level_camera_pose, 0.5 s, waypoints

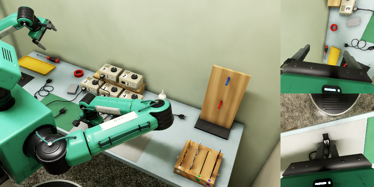R -215 1052 861, 1 100 0, -87 1 49, 19. L -479 738 1245, 22 84 49, -41 53 -74, 110. Base. Camera 1069, 2 67 74, 100 -2 0
R446763465501600500413501549019 L380684561522584549459553426110 B500500500

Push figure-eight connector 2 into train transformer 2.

R450746473503599511454492588000
